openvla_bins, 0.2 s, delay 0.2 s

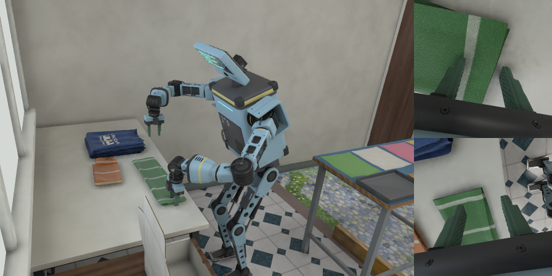R -320 -24 2021, -6 91 40, 91 -12 40, 49. L -162 305 1644, -12 85 51, 45 50 -74, 49. Base. Camera 1769, 6 -91 -40

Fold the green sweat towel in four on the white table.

128 128 128 128 128 128 114 127 127 130 129 128 129 96 128 128 128
